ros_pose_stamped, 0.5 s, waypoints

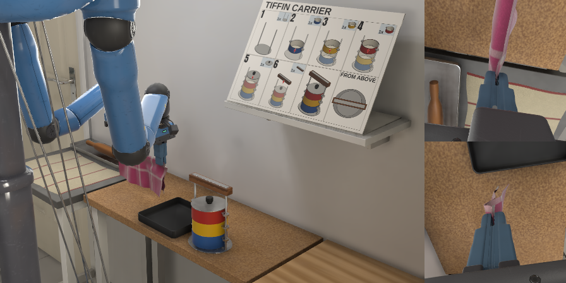R 451 32 155, 3 0 -100, -100 1 -3, 2. L 461 243 156, 3 -1 -100, -100 5 -3, 2. Base. Camera -792 -1335 876, 69 64 -34, 68 -74 0
right_pose: {position: {x: 0.4514, y: 0.0316, z: 0.1549}, orientation: {x: -0.703, y: 0.711, z: -0.012, w: 0.011}}
right_gripper: {position: 0.0023}
left_pose: {position: {x: 0.4612, y: 0.2428, z: 0.1560}, orientation: {x: -0.687, y: 0.726, z: -0.014, w: 0.010}}
left_gripper: {position: 0.0023}
base: {forward: 0.0000, left: 0.0000, turn_left: 0.000}

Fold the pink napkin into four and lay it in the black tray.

right_pose: {position: {x: 0.4510, y: 0.0232, z: 0.1569}, orientation: {x: -0.690, y: 0.724, z: -0.012, w: 0.011}}
right_gripper: {position: 0.0052}
left_pose: {position: {x: 0.4612, y: 0.2428, z: 0.1560}, orientation: {x: -0.688, y: 0.726, z: -0.013, w: 0.010}}
left_gripper: {position: 0.0000}
